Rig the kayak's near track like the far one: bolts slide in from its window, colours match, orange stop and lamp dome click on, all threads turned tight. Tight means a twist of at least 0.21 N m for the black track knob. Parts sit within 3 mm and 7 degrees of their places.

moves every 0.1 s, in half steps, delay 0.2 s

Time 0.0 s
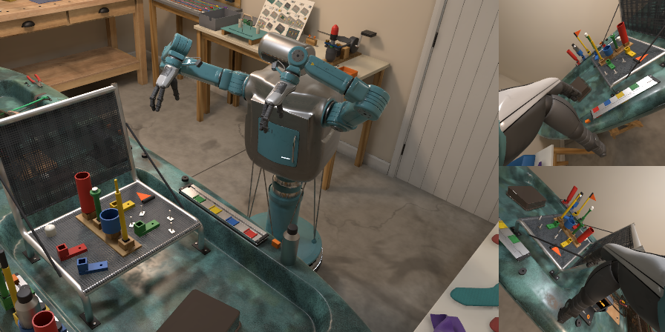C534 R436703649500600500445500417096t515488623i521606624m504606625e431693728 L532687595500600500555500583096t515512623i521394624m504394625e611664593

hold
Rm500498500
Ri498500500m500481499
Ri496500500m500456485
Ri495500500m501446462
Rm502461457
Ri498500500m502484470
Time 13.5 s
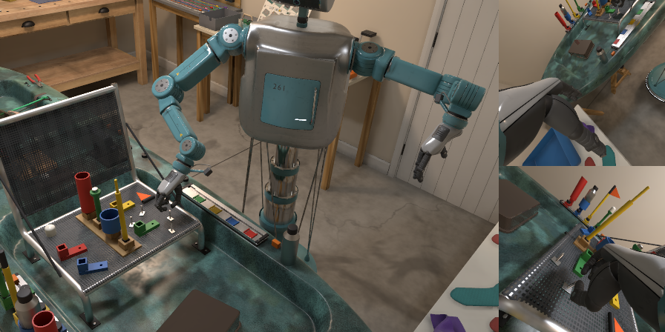C534 R449757556496599489428490431007t517532606i518563607m506544574e439688642 L643680527525595518577469557096t515512623i521394624m504394625e674650592

R500526500500502500500
R502520499
R500510500
R500504500
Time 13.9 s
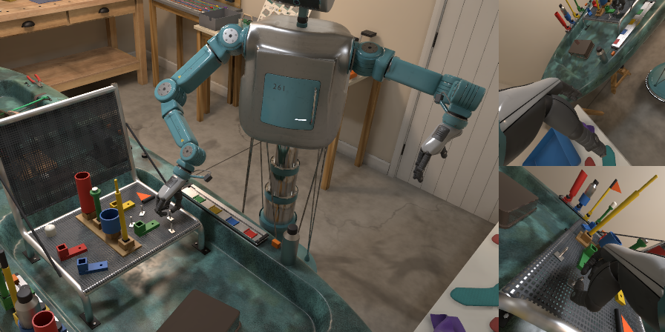C534 R449762556496599489427490433007t517532606i518563607m506544574e441691641 L643680527525595518577469557096t515512623i521394624m504394625e674650592

hold
Rt500503500i500498500
Rt500505500i500495500
hold
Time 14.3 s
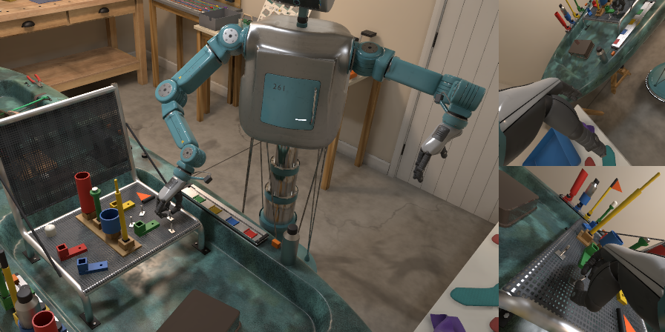C534 R449763556496599489427490433006t517532606i518563607m506544574e442691641 L643680527525595518577469557096t515512623i521394624m504394625e674650592

Ri500495500
Ri500495500
Rt500501500i500495500
Rt501502500i501495500
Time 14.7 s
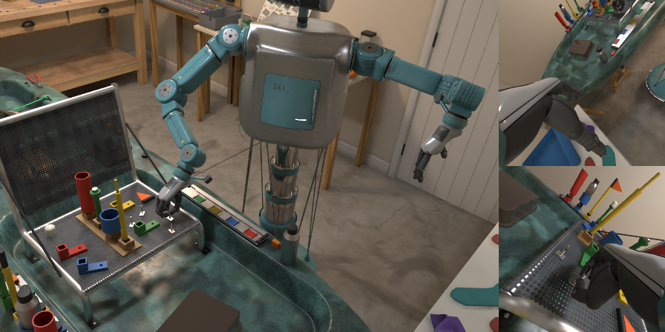C534 R449763556496599489427490433000t517537607i518557608m506544574e442691641 L643680527525595518577469557096t515512623i521394624m504394625e674650592

Rt500499499i500499499
Rt501501498i501498498m500500499
Rt501503497i501497497m500500497
R500498500
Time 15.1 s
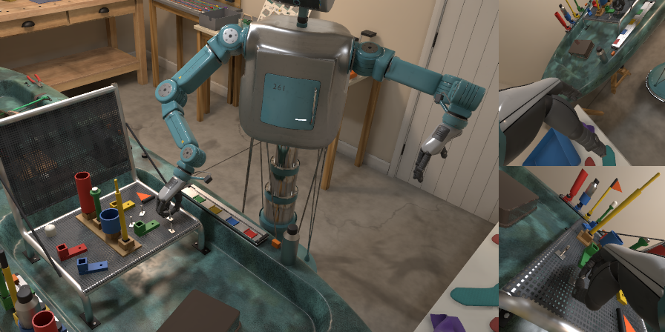C534 R449763556496599489427490433000t517536606i519554608m506544574e442691641 L643680527525595518577469557096t515512623i521394624m504394625e674650592

R500488500t500504499i500497499m500500497
R498476501m500500497
R498470501m500500497
R498472501i501496499m500500497
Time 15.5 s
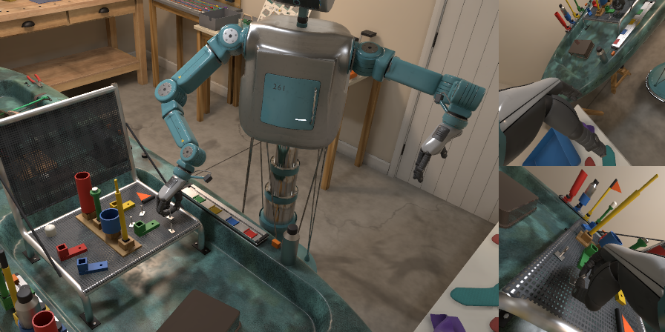C534 R449760556496599489427490433000t518537606i519554607m506544570e441690641 L643680527525595518577469557096t515512623i521394624m504394625e674650592

R500484500m500500497
hold
Rt501504498m500500497
hold
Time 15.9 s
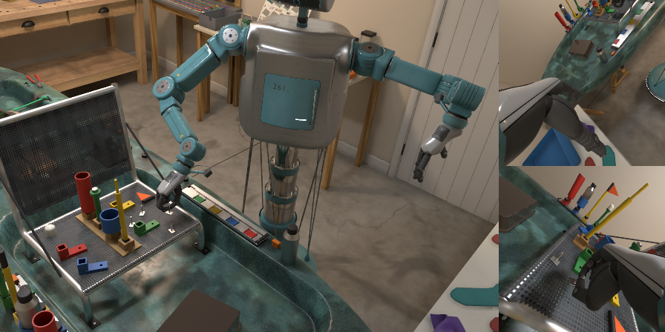C534 R448757556496599489427489433000t517537606i520553608m506544566e440689642 L643680527525595518577469557096t515512623i521394624m504394625e674650592

E499502
Rm500501498 E490518
E475542
E464561
E464561
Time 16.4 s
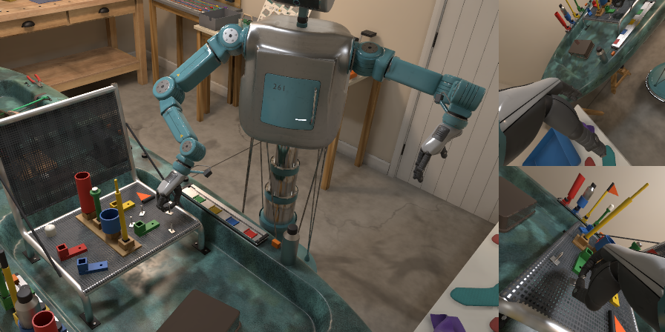C534 R448757556496599489427489433000t517537606i520553608m506544563e440689642 L643680527525595518577469557096t515512623i521394624m504394625e674650592

E476542
hold
hold
hold
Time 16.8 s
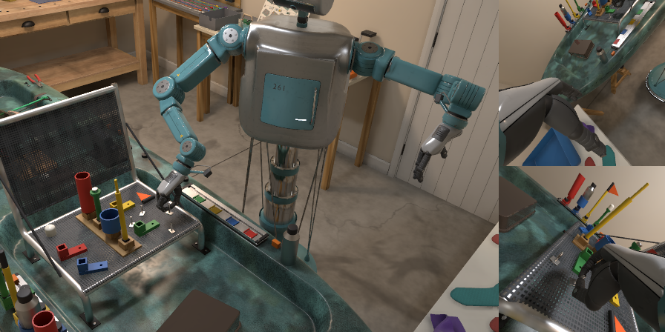C534 R448757556496599489427490433000t517537606i520553608m506545562e440689642 L643680527525595518577469557096t515512623i521394624m504394625e674650592

hold
hold
hold
R501484504497500502500
R505468514495500506500
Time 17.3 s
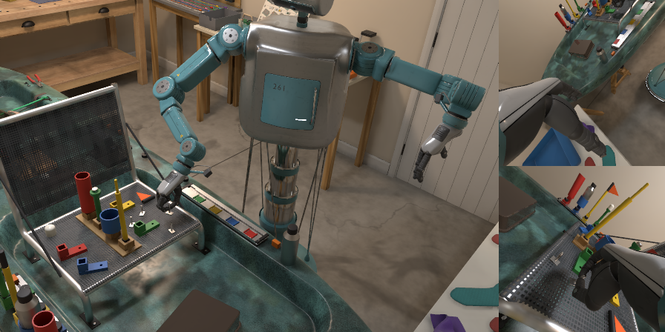C534 R448757556496599489427490433000t517537606i520553608m506545562e440689642 L643680527525595518577469557096t515512623i521394624m504394625e674650592

R513458537492502513500e483486524
R523456562488502518500e480488538
R528466583486502519500e482494549
R531484598486502519500
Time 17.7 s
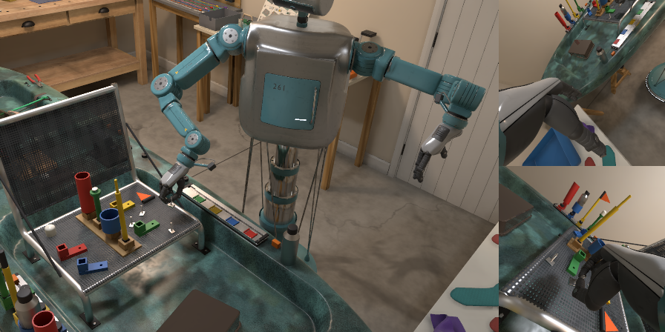C534 R451748563487598483428479434000t517537606i520553608m506545562e436687647 L643680527525595518577469557096t515512623i521394624m504394625e674649592

R533496604486502519500
R534508605489502520500
R534520603489502520500e512522543
R534532598488502521500e519528538
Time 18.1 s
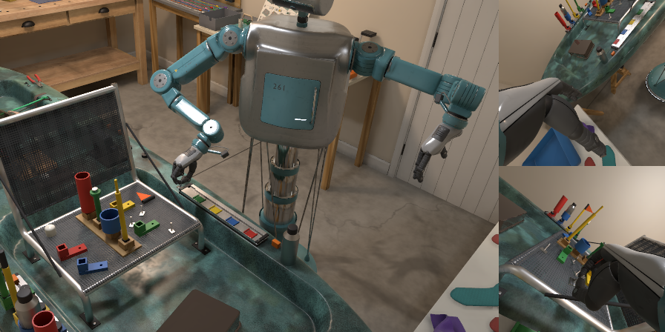C534 R457746584474593474431463438000t517537606i520553608m506545562e435689659 L643680527525595518577469557096t515512623i521394624m504394625e674649592

R528548583486500519500
R524558566490500517500
R516554540492502513500
R507542517494502509500
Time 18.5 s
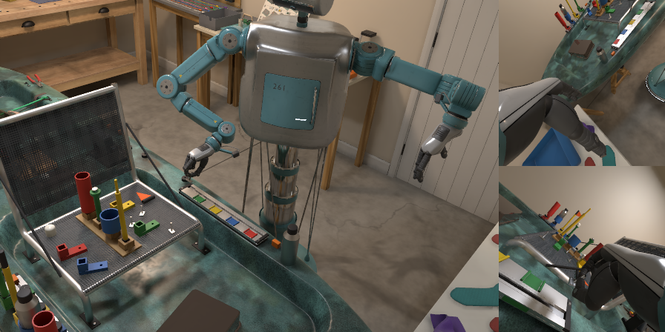C534 R463755602461585465437448442000t517537606i520553608m506545562e441696666 L643680527525595518577469557096t515512623i521394624m504394625e674649592

R501524504
hold
hold
hold
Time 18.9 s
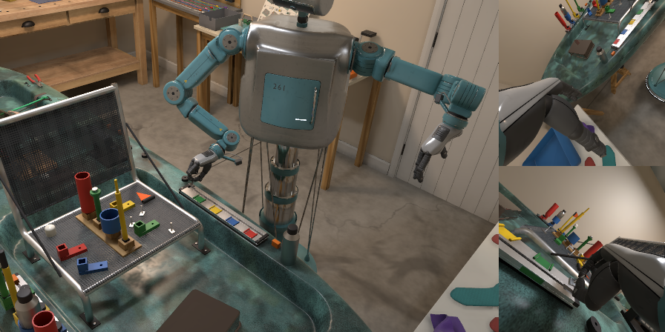C534 R463761604457583463439444444000t517537606i520553608m506545562e445699667 L643680527525595518577469557096t515512623i521394624m504394625e674649592

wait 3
R500502500499506498500
R498506501496510498500
R498510501
R500510500
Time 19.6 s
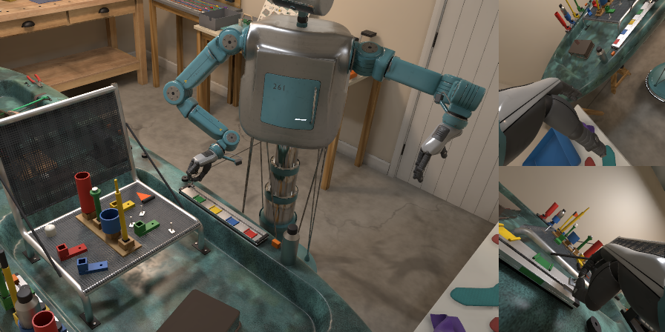C534 R463761604457583464438444446000t517537606i520553608m506545562e445699667 L643680527525595518577469557096t515512623i521394624m504394625e674649592

R500510500
R501510502
R505508504
R506504505502500496500
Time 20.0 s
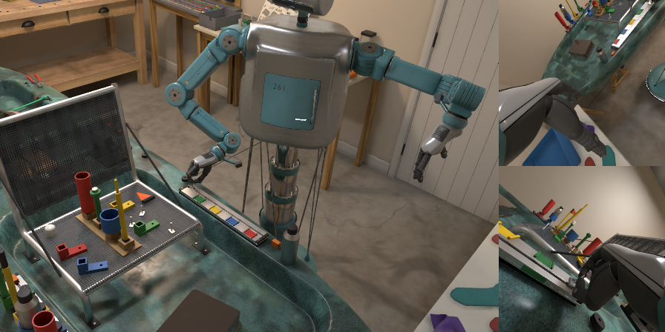C534 R463763604457583464436444448000t517537606i520553608m506545562e447701667 L643680527525595518577469557096t515512623i521394624m504394625e674649592

R501502502510502486500
R494502499517502476500
R492502496521502471500e467470494
R491502494523502470500
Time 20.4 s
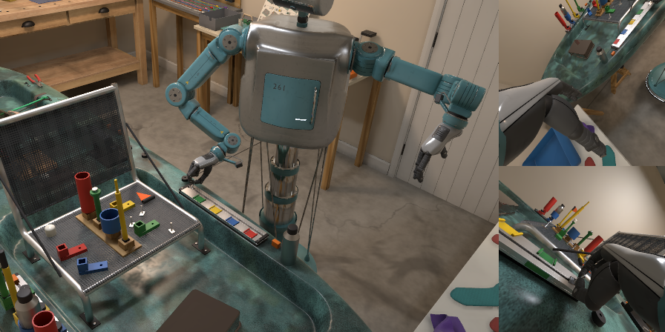C534 R464765605462587468432451446000t518537606i520553608m506545562e445699667 L643680527525595518577469557096t515512623i521394624m504394625e674649592

R493502493520502472500
R494502495517502476500
R491502494517502476500
R491502494516500477500
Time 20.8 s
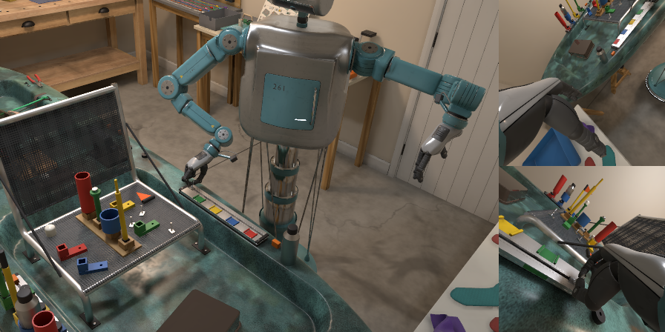C534 R463766605479596481424472442000t518537606i520553608m506545562e439694667 L643680527525595518576469557096t515512623i521394624m504394625e674650592

R495500496507500485500
R499500498t502504498i500496497
R500500500500500500500
hold
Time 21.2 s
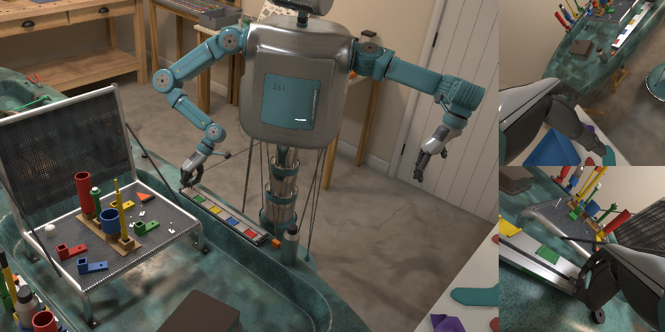C534 R462766604494599491420490440000t518537606i520553608m506545562e435689666 L643680527525595518577469557096t515512623i521394624m504394625e674650592

Rt501503499i501497499
Rt500501500i500499500
Rt500499500i500501500
Rt500499500
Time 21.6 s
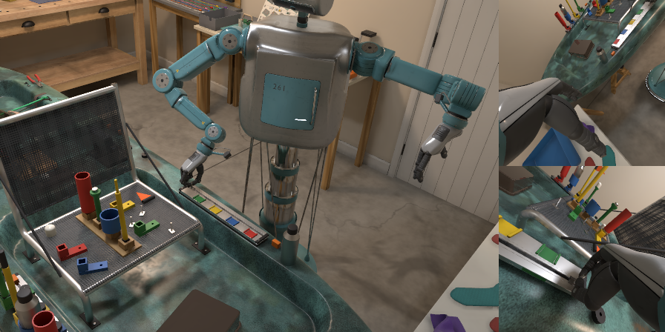C534 R462766604494599491420490440000t519536606i519553608m506545562e435689666 L643680527525595518577469557096t515512623i521394624m504394625e674650592

Rt500498499i500502499
Rt500497500i500503500
Rt500494500i499507500m500500502
Rt500496500i499507500m500499506
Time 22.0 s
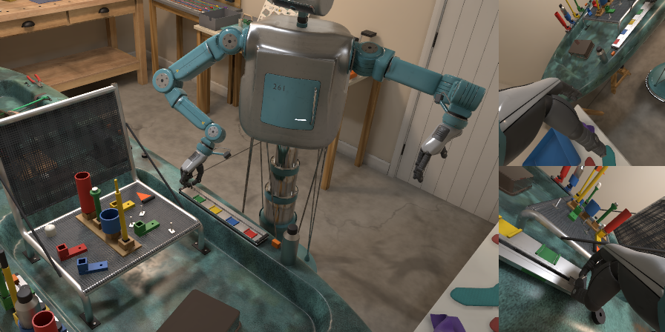C534 R462766604494599491420490440000t518535606i519555607m506545562e435689666 L643680527525595518577469557096t515512623i521394624m504394625e674650592

Rt499499500m500498507
Rm500499507
R499500503502500499500m500500506
R501500509505500497500
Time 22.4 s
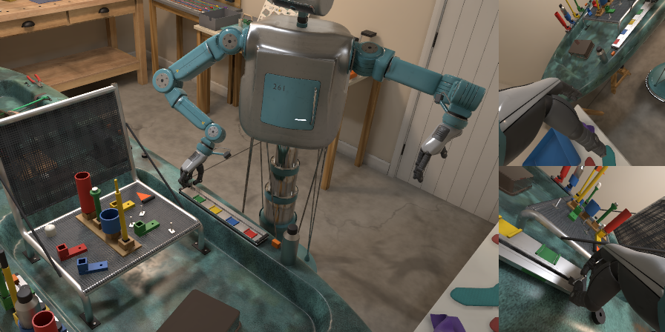C534 R462766604494599491420490440007t518530606i518562608m506543568e435689666 L643680527525595518577469557096t515512623i521394624m504394625e674650592

R504500512507500495500
R505502518510500490500
R505506518512500489500m500500501
R507508510512500492500
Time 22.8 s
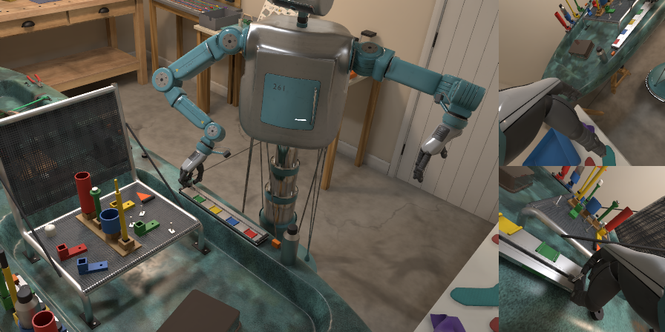C534 R463766606497600495420494440007t518531606i518563608m506543573e434688667 L643680527525595518577469557096t515512623i521394624m504394625e674650592

R509508499508500494500
R513504491
R515502487
R519500482
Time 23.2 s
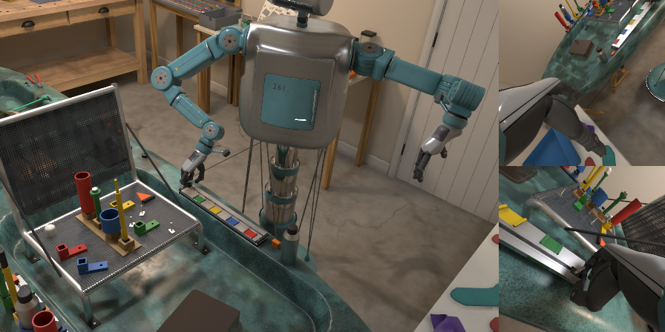C534 R464768608502600502420503440007t518531606i518563608m506543574e434687666 L643680527525595518577469557096t515512623i521394624m504394625e674650592

R525500476
R537500465e523526467
R547500455
R556500447
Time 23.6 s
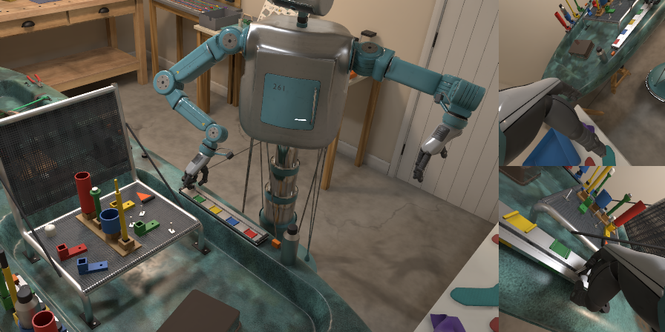C534 R469768604503600502420503440007t518531606i518563608m506543574e437691664 L643680527525595518577469557096t515512623i521394624m504394625e674650592

R562500442
R564500441
R563500440e555530443
R563500440e554524441
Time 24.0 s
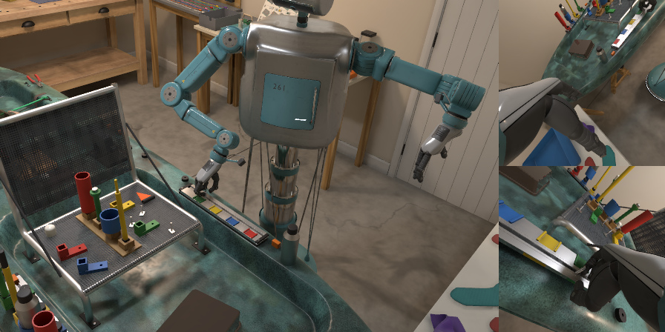C534 R480768593503600502420503440007t518531606i518563608m506543574e446699654 L643680527525595518576469557096t515512623i521394624m504394625e674649592

R563498440e558520443
R564498441e562516445
R562500442
R562500442
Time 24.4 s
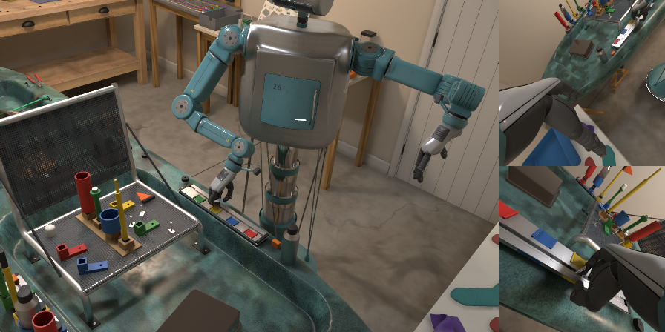C534 R495768579503600502420503440007t518531606i518563608m506543574e462706638 L643680527525595518576469557096t515512623i521394624m504394625e674649592

R564500441
R563500440
R561500441
R559498445e566484452
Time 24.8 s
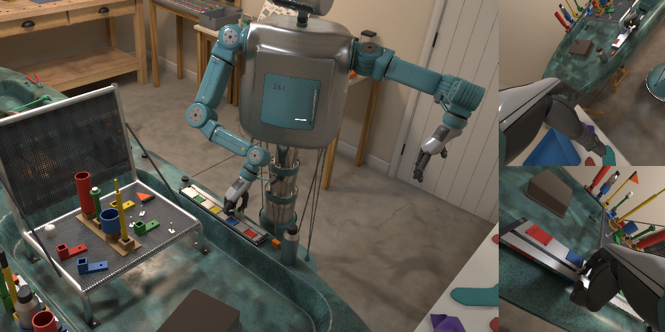C534 R507768568502600503420504440007t518531606i518563608m506543574e473707630 L643680527525595518576469557096t515512623i521394624m504394625e674649592

R554498451
R540500463
R527500476
R513500487
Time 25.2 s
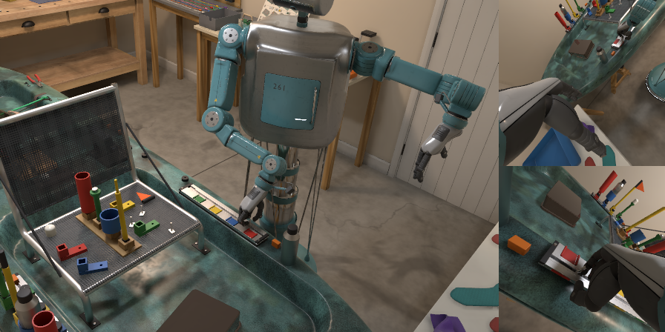C534 R521768555502600503420504440007t518531606i518563608m506543574e490704619 L643680527525595518576469557096t515512623i521394624m504394625e674649592

R504500495
R500500500
hold
hold
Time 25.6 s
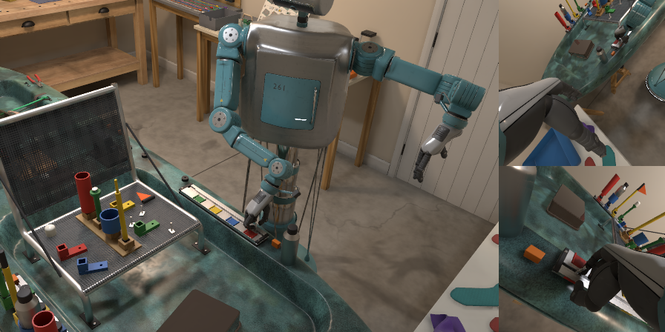C534 R524768552503600502420503440007t518531606i518563608m506543574e493703618 L643680527525595518577469557096t515512623i521394624m504394625e674649592

hold
R498486501
R497468502
R494448502
R486436500498500501500
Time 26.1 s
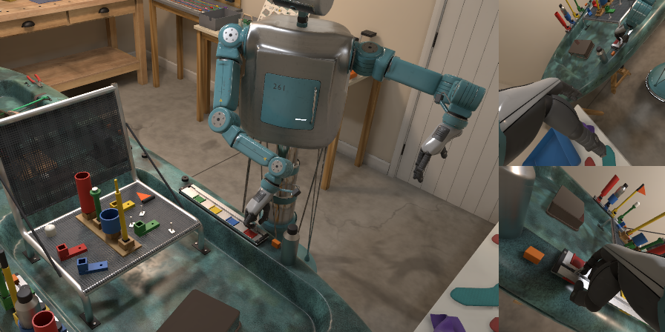C534 R524766553503600502420503440007t518531606i518563608m506543574e492703618 L643680527525595518577469557096t515512623i521394624m504394625e674649592

R463434496497500502500e454488493
R440436490497500502500
R419448485497498502500
R408462483495498503500
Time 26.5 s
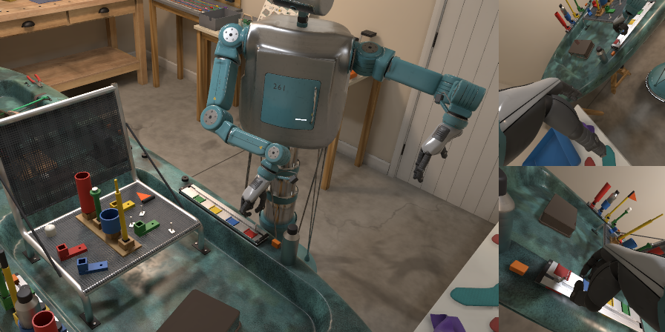C534 R516751552502600500420501440007t518531606i518563608m506543574e481701617 L643680527525595518577470557096t515512623i521394624m504394625e674649592

R403474482
R401482483497500502500e431478513
R398488483497500502500
R397492481495500503500
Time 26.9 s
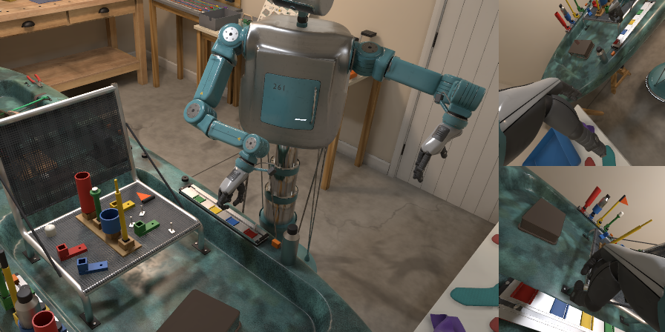C534 R498745548500600497421499439007t518531606i518563608m506543574e470698619 L643680527525595518577470557096t515512623i521394624m504394625e674649592

R398498483
R400504482497498502500
R400512482495498503500
R401520483495500503500e464482518
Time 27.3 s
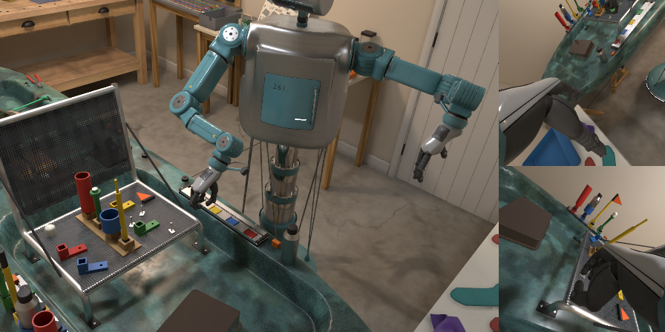C534 R473744544498600494421495439007t518531606i518563608m506543574e455693624 L643680527525595518577470557096t515512623i521394624m504394625e674649592

R414532484495500503500
R429540486495498503500
R457542491
R481534496497500502500
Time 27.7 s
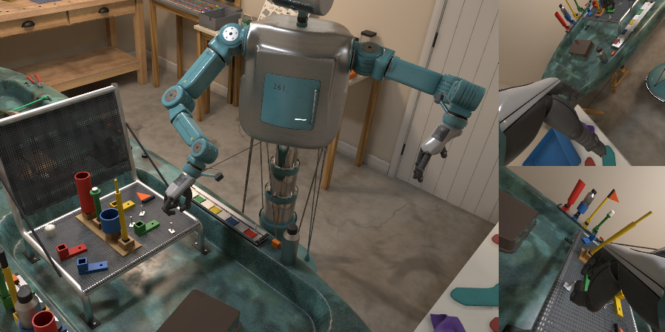C534 R456749540496600492421492439007t518531606i518563608m506543574e450691627 L643680527525595518577469557096t515512623i521394624m504394625e674649592

R497520499
R500508500
hold
hold
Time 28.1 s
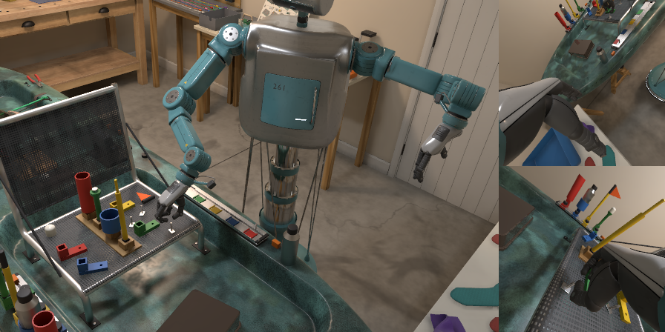C534 R452755540495599490422490438007t518531606i518563608m506543574e451692628 L643680527525595518577469557096t515512623i521394624m504394625e674649592

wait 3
R500508500
R500518500
R502524499500502500500
R502526499
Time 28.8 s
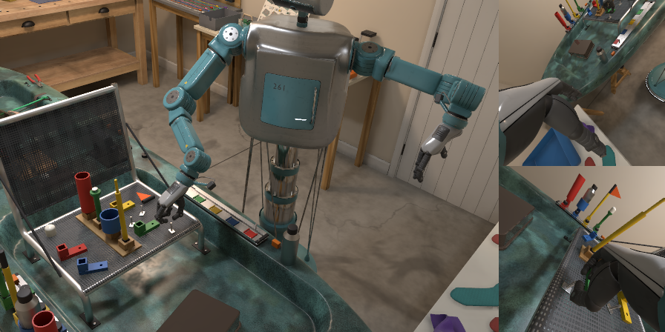C534 R452757540495599490422490439007t518531606i518563608m506543574e452693628 L643680527525595518577469557096t515512623i521394624m504394625e674649592

R500524500
R501520502
hold
R500504500
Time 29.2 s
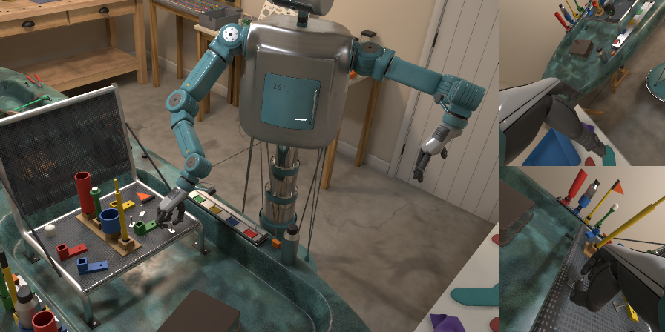C534 R452762540495599490421490439007t518531606i518563608m506543574e454694627 L643680527525595518577469557096t515512623i521394624m504394625e674649592

hold
Rt500505500i500495500
hold
Ri501495500
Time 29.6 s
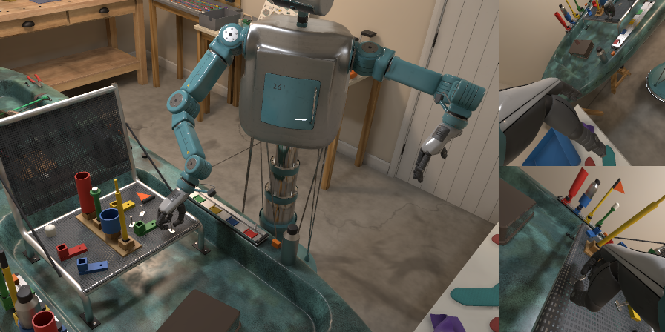C534 R452762540495599490421490439006t518531606i518563608m506543574e454694627 L643680527525595518577469557096t515512623i521394624m504394625e674649592

Ri501495500
Rt500501500i501495500
Rt500501500i500495500
Rt500498500i500499500
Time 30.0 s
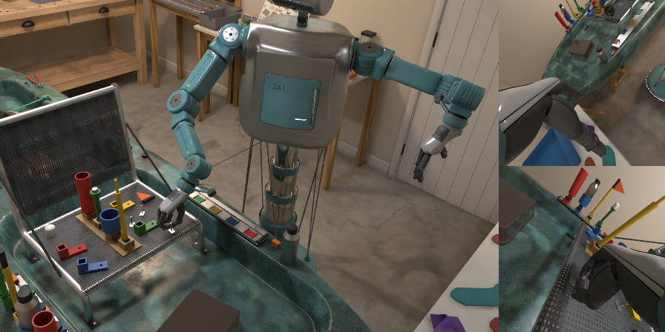C534 R452762540495599490421490439000t518536606i519556608m506543574e454694627 L643680527525595518577469557096t515512623i521394624m504394625e674649592

Rt500501498i500499498m500500499
Rt501503497i501497497m500500497
hold
R500494500t500504499m500500497
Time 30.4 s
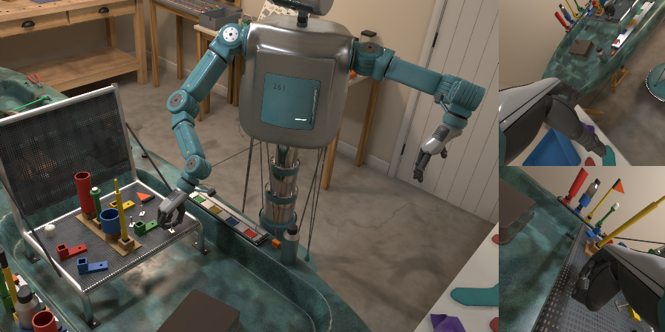C534 R452762540495599490421490439000t517536606i519554607m506543574e454694627 L643680527525595518577469557096t515512623i521394624m504394625e674649592

R500482500i500497499m500500497
R498472501t500503499m500500497
R498470501m500500497
R498478501t501503499i501496499m500500497
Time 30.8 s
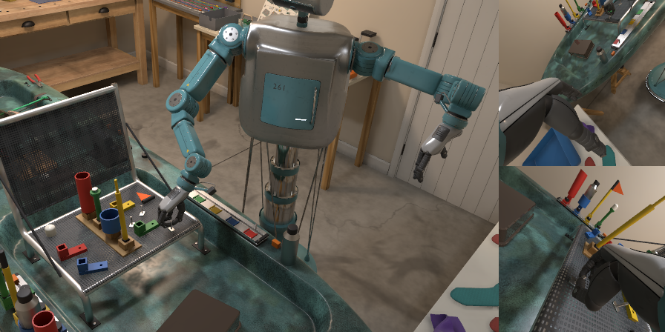C534 R452760540495599490421490439000t517537606i519553607m507543570e454694627 L643680527525595518577469557096t515512623i521394624m504394625e674649592

R500490500
Rt501504499m500500497
hold
R500500500
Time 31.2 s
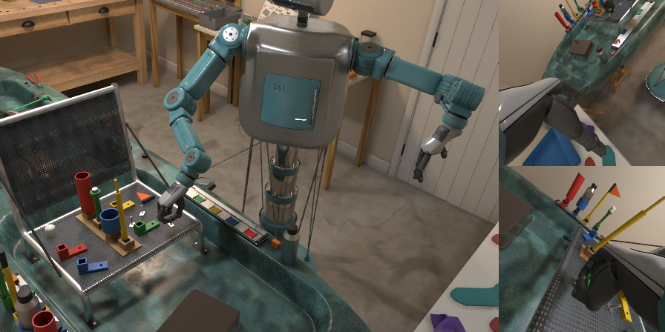C534 R452756540495599490421490439000t518536606i520553608m507543566e452693628 L643680527525595518577469557096t515512623i521394624m504394625e674649592

R499490503498500501500i500496498m500501498e489492502
R502476506498498504500
R505462525497496509500
R511452555494494516500
